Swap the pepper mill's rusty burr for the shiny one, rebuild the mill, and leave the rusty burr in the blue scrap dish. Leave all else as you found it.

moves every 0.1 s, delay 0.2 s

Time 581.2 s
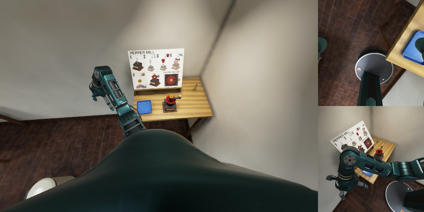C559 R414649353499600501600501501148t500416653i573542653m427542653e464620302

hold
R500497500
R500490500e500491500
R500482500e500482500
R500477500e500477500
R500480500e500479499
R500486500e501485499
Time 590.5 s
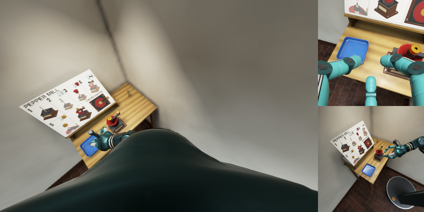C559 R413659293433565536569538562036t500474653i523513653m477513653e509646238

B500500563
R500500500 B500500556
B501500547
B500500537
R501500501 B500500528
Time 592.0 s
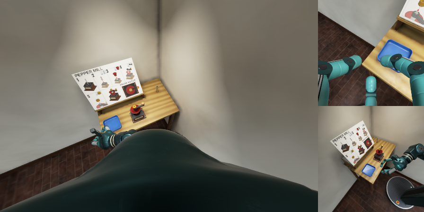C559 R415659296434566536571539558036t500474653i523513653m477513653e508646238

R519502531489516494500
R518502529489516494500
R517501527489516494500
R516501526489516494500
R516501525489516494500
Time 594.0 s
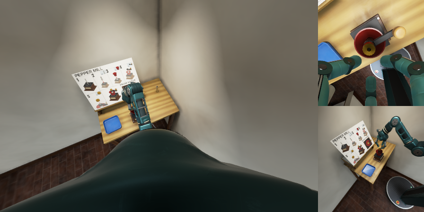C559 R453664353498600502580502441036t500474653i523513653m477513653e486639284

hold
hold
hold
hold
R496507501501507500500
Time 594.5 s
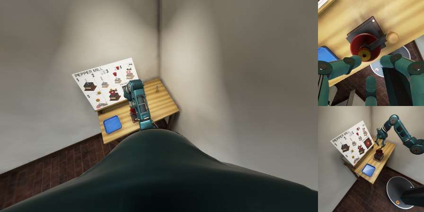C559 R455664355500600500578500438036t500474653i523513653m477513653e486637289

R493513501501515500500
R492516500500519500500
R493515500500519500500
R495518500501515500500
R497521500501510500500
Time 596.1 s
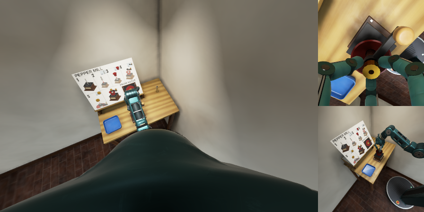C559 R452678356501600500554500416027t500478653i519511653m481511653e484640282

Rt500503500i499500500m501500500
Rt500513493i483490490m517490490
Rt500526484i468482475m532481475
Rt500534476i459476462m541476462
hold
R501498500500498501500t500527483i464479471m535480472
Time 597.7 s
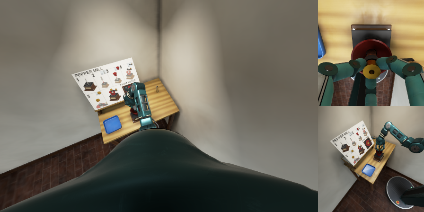C559 R452679355500600500600500501019t500483651i516509652m485509652e486634292

R502497501499478500500
hold
hold
R501497501t500525485i467481474m532483476
R500498501500501500500t500509496i487493494m512493494
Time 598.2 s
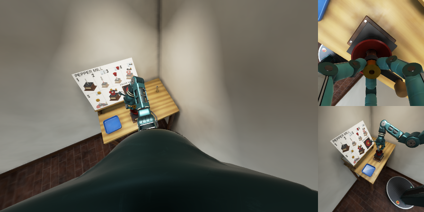C559 R452679355500600500584500555019t500483651i516509652m485509652e484628301

R500498501500505500500t500499500i500500501m500500501
R500498501500511500500t500499500i501500500m499500500
R500499501500523500500t500499499i501501499m499501499
R500499500500533500500t500499499i501501499m499501499
R500500500500538500500t500495499i505503499m495503499
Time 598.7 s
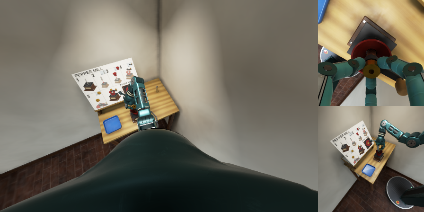C559 R452678355500600500589500545024t500480652i518510653m482510653e484630299

R499500500500535500500t500487500i510506500m489506499
R491499499500522500500t500488501i510506500m490506500
R483497500501509500500
R483497508t500498501
R490499515500500500500
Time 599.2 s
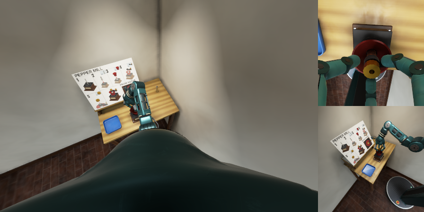C559 R450678356500600499600500495044t500469652i526515652m474515652e485634293

R500500514
R509500508
R514500506m503498500
R516500508
R513500511m507496499
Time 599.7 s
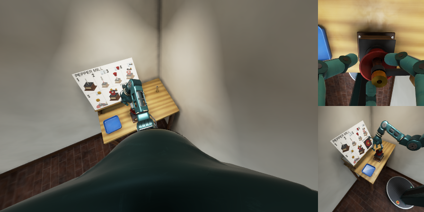C559 R447677360500600499600500493053t500467653i529517652m467519653e484631297

R509501513m509495499
R505500513m510494498
R504500509m511493498
R506500495m511494497
R507500481m509495498
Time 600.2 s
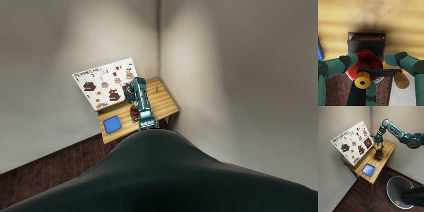C559 R452677364500600499600500493054t500467653i529517652m467519654e485630300

R492500474m504498499
R474499479m498501501
R473499496m495503501
R485500512m495503501
R499501514
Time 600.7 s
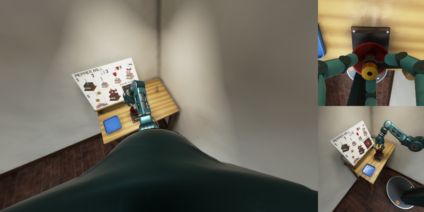C559 R449677357500600500600500493046t500467653i529517652m476514652e484634294

R509500509
R515500506
R517500508m504498499
R514501511m507496499
R510501514m508495498
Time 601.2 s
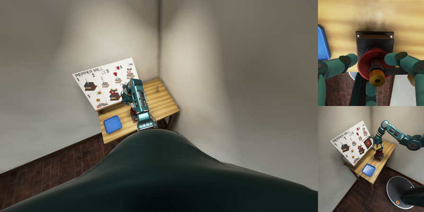C559 R449677361500600499600500493054t500467653i529517652m466520654e485631298

R505500514m509495498
R503500510m510494498
R506499495m510494498
R509499481m508495498
R501501474
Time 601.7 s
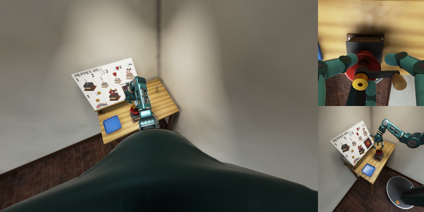C559 R453677365500600500600500493050t500467653i529517652m471517653e486630299

R491503478m498501500
R490503487m495503501
hold
hold
hold
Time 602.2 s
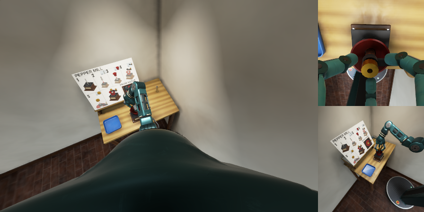C559 R452678356500600500600500493047t500467653i529517652m475515651e486635293

R492498500
R483496500
R483497508
R490499516
R500500514
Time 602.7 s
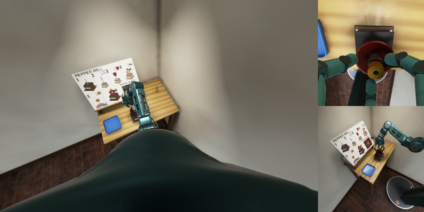C559 R447677356500600500600500493050t500467653i529517652m472516652e483633294

R508500508
R514500506
R515500508m506497499
R513500511m507496499
R509500513m509495498
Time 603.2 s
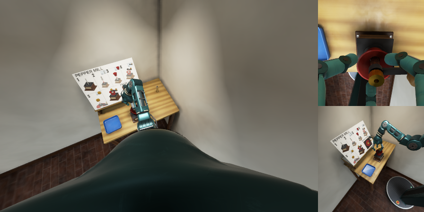C559 R448677360500600499600500493054t500467653i529517652m466520653e484631297

R505500514m510494498
R504500510m511494498
R506499496m510494498
R507499480m508496498
R492500474m501500500
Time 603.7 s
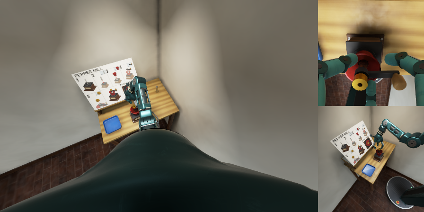C559 R453677365500600500600500493049t500467653i529517652m473516652e486630299

R474499478m497502501
R473499496m495503501
R485501512
R500501515
R509500509
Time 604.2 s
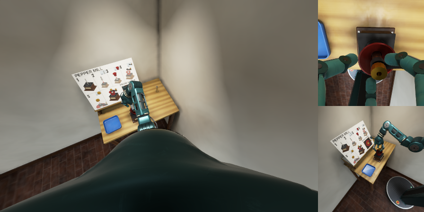C559 R446677358500600500600500493049t500467653i529517652m473515652e483632296

R515500506
R517500508m505497499
R514500511m507496499
R509500514m508495498
R505500514m509495498
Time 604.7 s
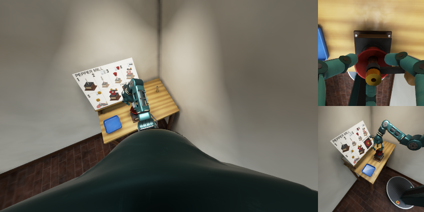C559 R450677361500600499600500493054t500467653i529517652m466520653e484631298

R504500510m510494498
R506500495m510494498
R507500480
R492500474m502499500
R474499479m498501501
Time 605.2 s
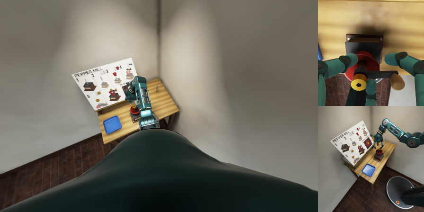C559 R453677364500600500600500493048t500467653i529517652m474515652e486630299

R474499496m496502501
R485500512m496502501
R499501515m497502500
R509500509
R515500506
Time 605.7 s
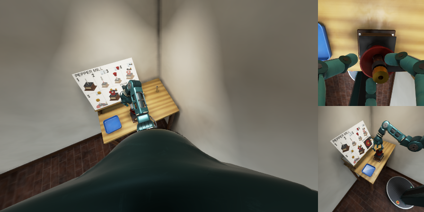C559 R446677359500600500600500493051t500467653i529517652m470517653e483631297

R516500508m505497499
R513500511m507496499
R510500513m509495498
R505500513m510494498
R504500510m511494498
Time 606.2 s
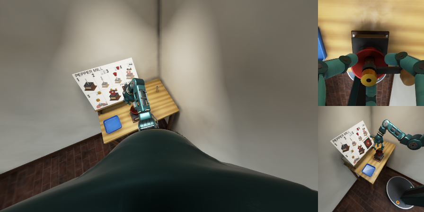C559 R451677362500600499600500493055t500467653i529517652m465520653e485631299

R507499496m510494498
R509499481m508495498
R501501474m501499499
R491502478m496502501
R490502488m495503501
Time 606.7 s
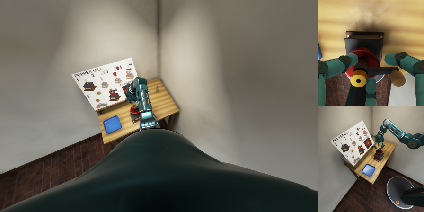C559 R455677361500600500600500493046t500467653i529517652m476514652e487632296

R496502496
hold
hold
R491498500
R482496501
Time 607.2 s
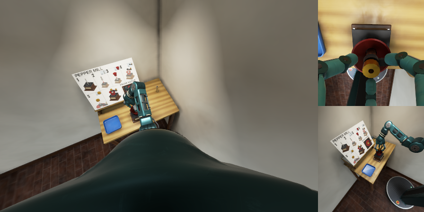C559 R452678355500600500600500493049t500467653i529517652m472516652e486635292

R482497508
R490499516
R500500514
R509500509
R514500507
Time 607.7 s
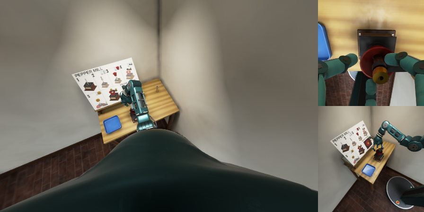C559 R446677359500600500600500493050t500467653i529517652m471517652e483632296

R515500508
R513500511m508496499
R509500513m509495498
R505500513m510494498
R503500510m511494498
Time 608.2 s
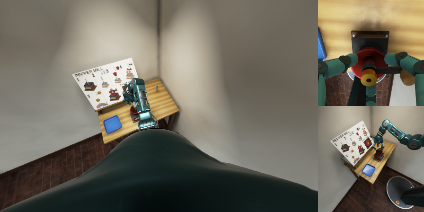C559 R451677362500600499600500493054t500467653i529517652m466520654e485630299

R506499496m510494498
R507499481m508495498
R492500474
R474499479m498501500
R473499495m496503501
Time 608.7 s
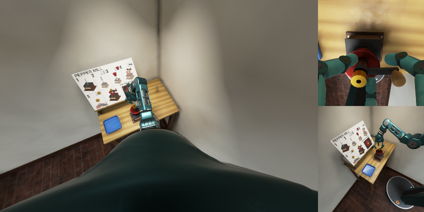C559 R454677360500600500600500493046t500467653i529517652m477513651e486633294

R485500512m496503501
R499501515
R509500509
R515500506
R517501508m505497499
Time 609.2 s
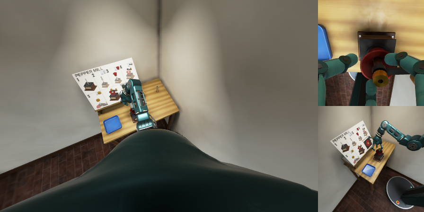C559 R446677360500600499600500493052t500467653i529517652m468518653e483631297

R514501512m507496499
R510501514m508495498
R505500514m509495498
R504500510m510494498
R506499495m510494498
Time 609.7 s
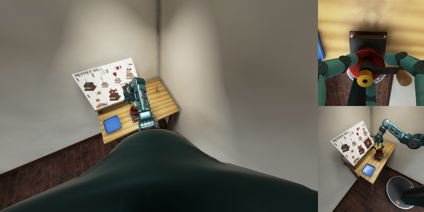C559 R452677363500600499600500493054t500467653i529517652m466519653e485630300

R507499480m508496498
R492500474m501500500
R475499479m497502501
R473500496m495503501
R485501512
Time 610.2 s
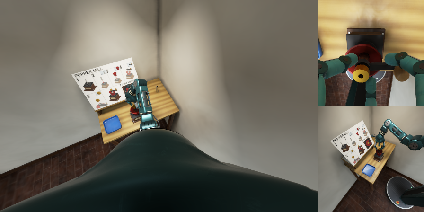C559 R453677359500600500600500493046t500467653i529517652m476514651e486633295

R499501515
R509500509
R515500506
R517500508m505497499
R514500511m507496499
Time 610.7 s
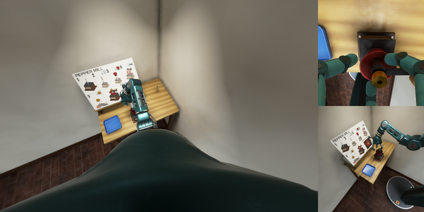C559 R448677360500600499600500493054t500467653i529517652m466520653e484631297

R510500514m509495499
R505500514m510494498
R504500510m511494498
R506500495
R509500481m507496498
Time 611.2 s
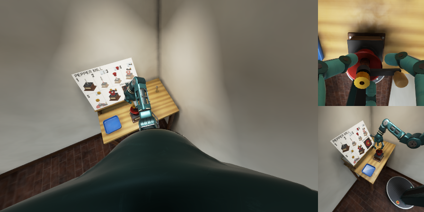C559 R452677364500600499600500493052t500467653i529517652m469518653e485629300

R502501474m501500500
R492502478m497502501
R490502487m495503501
hold
hold
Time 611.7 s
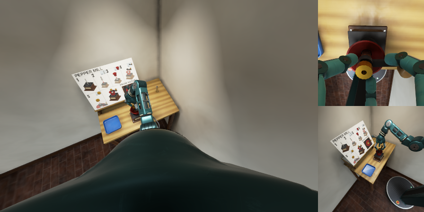C559 R452677356500600500600500493047t500467653i529517652m475515652e486635293

hold
R491498500
R482497500
R482497508
R490499516
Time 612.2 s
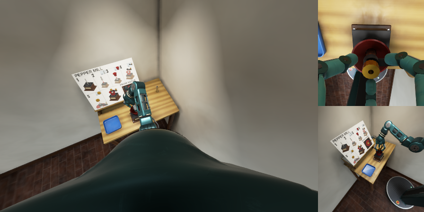C559 R451677355500600500600500493050t500467653i529517652m472516652e485635292

R501500514
R509500508
R514500507
R515500508m506497499
R513500511m507496499
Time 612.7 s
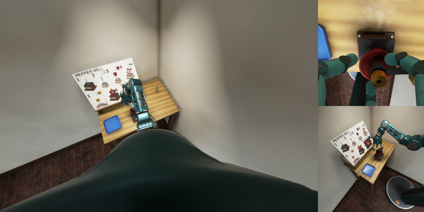C559 R448677360500600499600500493054t500467653i529517652m466519653e484631297

R509500513m509495498
R505500513m510494498
R503499510m511494498
R506499496m510494498
R507499481m508496498
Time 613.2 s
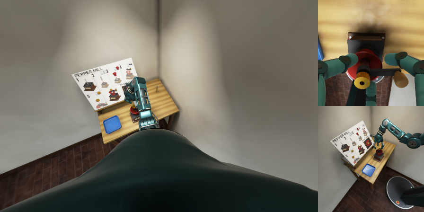C559 R452677364500600499600500493053t500467653i529517652m467519653e485630300

R492500474
R474499478m498501500
R473500495m495503501
R484501512m495503501
R499501515m496502501
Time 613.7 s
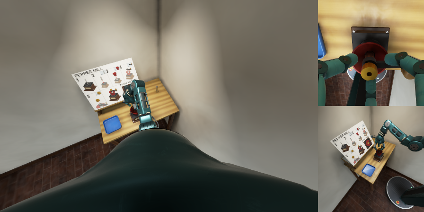C559 R449676357500600500600500493047t500467653i529517652m476514652e484634294

R509500509
R515500506
R516499508m505497499
R514499511m508496498
R510500513m509495498
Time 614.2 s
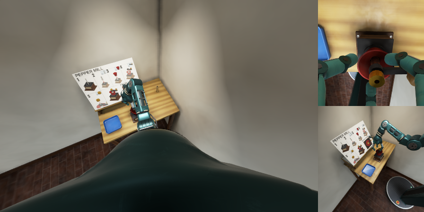C559 R448677360500600499600500493054t500467653i529517652m465520654e484631297

R505500513m510494498
R504500510m511494498
R506499496m510494497
R507499481m508495498
R492500474m501499499
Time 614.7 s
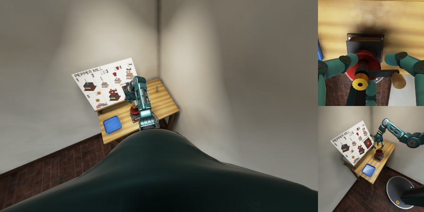C559 R453676365500600500600500493051t500467653i529517652m470517653e485629300

R474500479m497502501
R473500496m495503501
R485500512m496502501
R500500514
R509500509
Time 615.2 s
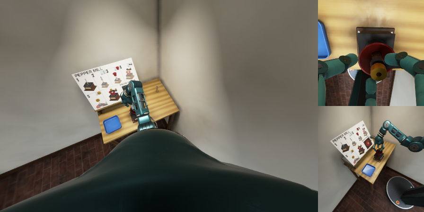C559 R446676358500600500600500493049t500467653i529517652m473516652e483632297

R515500506
R517500508m505497500
R514501512m507496499
R509501514m509495499
R505500513m510494498
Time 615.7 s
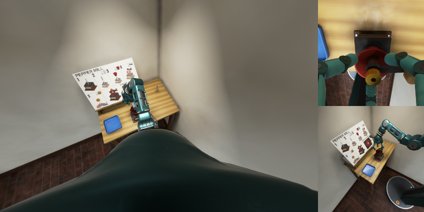C559 R450676362500600499600500493055t500467653i529517652m465520654e485631299

R504500509m511494498
R506499495m510494497
R509500481m508496498
R502502475
R492502478m498501501
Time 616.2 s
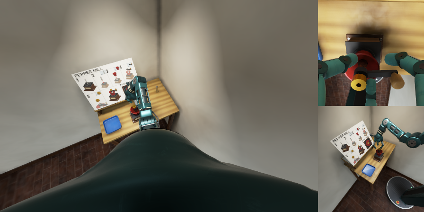C559 R454676362500600500600500493047t500467653i529517652m476514651e487632297

R490502487m495503501
Rm494503501
hold
hold
R491498500
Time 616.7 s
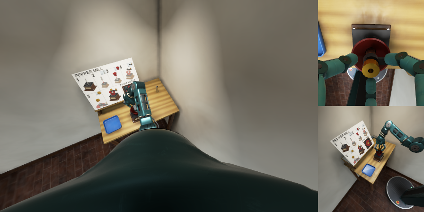C559 R452677356500600500600500493048t500467653i529517652m473515652e486635292

R482496500
R482497508
R490499516
R501500514
R509500508
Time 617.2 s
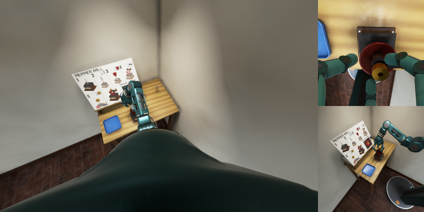C559 R446676358500600500600500493050t500467653i529517652m472516652e483632296

R514500507
R514499508m506497499
R512499511m508496499
R509500513m509495498
R506500514m511494498
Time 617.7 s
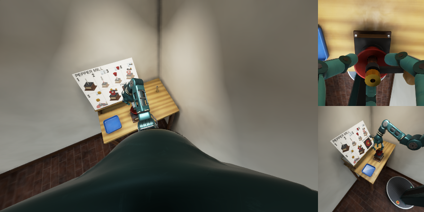C559 R450676361500600499600500493055t500467653i529517652m465520654e484631298

R504500510m511493497
R506499495m511494497
R509500480m507496498
R502502474m501500500
R491502478500503500500m497502501
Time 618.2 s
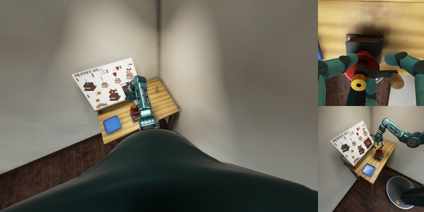C559 R453676364500600500600500493047t500467653i529517652m475514651e486630299

R490502488500517500500m495503502
R495501497500533500500m495503501
R499501500500542500500
R500500500500544500500
R501500499500544500500
